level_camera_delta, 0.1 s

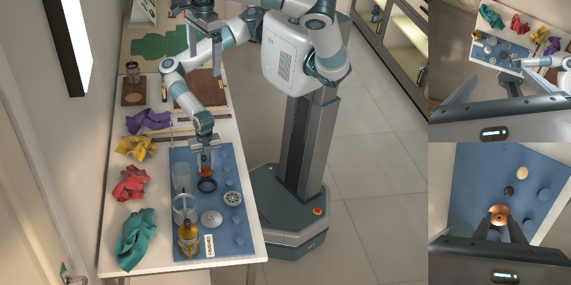R -51 1337 1329, 0 100 0, 96 0 29, 44. L -38 730 1196, 0 100 0, -56 0 83, 128. Base. Camera 1377, -1 67 74, 100 1 0

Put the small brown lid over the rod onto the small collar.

R500500500500501500468 L500500500 B500500500
